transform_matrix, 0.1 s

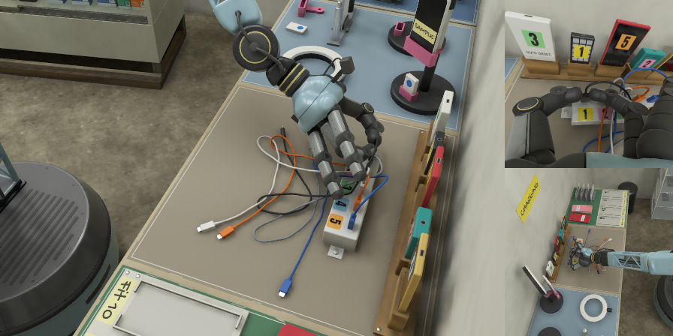R 1009 89 70, 87 -18 -46, -12 -98 15, 10, tips 0 -23 158, 30 124 157, 0 10 161, -30 124 157. Camera 1022 -598 721, -23 64 -73, 94 33 -1
matrix: 0.476 -0.124 0.871 1.009 0.071 -0.981 -0.178 0.089 0.877 0.146 -0.458 0.070; gripper: 0.010; thumb: 0.000 -0.023 0.158; index: 0.030 0.124 0.157; middle: 0.000 0.010 0.161; ring: -0.030 0.124 0.157

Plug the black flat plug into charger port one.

matrix: 0.476 -0.124 0.871 1.008 0.071 -0.981 -0.178 0.088 0.877 0.147 -0.458 0.067; gripper: 0.000; thumb: 0.000 -0.015 0.155; index: 0.030 0.120 0.160; middle: 0.000 0.003 0.156; ring: -0.030 0.120 0.161
